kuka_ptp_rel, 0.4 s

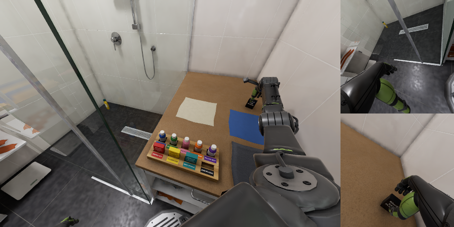R joints 50 61 5 31 19 -52 18, 423 -850 902, 11 -16 -98, 41 -89 19, 45, tips 15 17 124, 21 77 126, 4 77 126, -13 77 122, -28 79 110. L joints -30 42 -3 120 23 -58 26, 281 320 654, -17 1 -99, -99 0 17, 96, tips 15 12 123, 21 -106 124, 4 -106 125, -13 -107 122, -28 -104 102. Torso joints 375. Base. Head -27 42. Camera 95 -40 1350, 66 -34 -67, -45 -89 0

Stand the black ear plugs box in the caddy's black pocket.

R: PTP_REL {A1 -0.34, A2 -0.23, A3 0.73, A4 -1.61, A5 1.37, A6 1.67, A7 -1.64}
R: GRIP(44.4)
